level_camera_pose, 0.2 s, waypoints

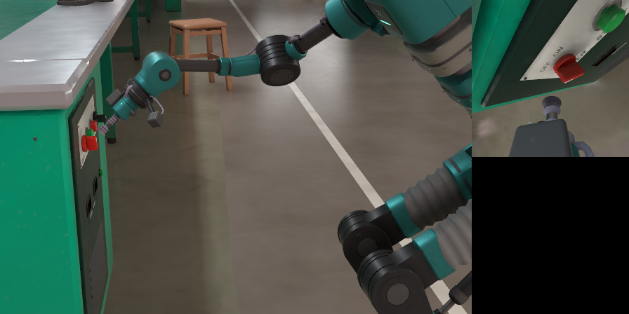R -294 415 1566, -72 67 -18, 31 54 78, 40. Camera 1045, 0 29 96, 100 2 0
R427604641428567482531554578040

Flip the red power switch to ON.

R421609642429567481531555578040
